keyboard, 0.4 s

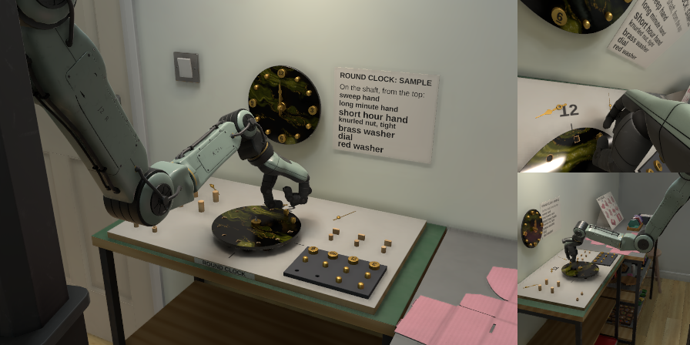R 56 605 1248, 0 100 0, 96 0 27, 8, tips 22 37 128, 24 75 131, 8 53 86, -14 49 76. Base. Camera 1517, -1 38 93, 100 2 0

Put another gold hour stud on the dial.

> d6 s16 x1 middle -1 0 1 ring 0 0 1
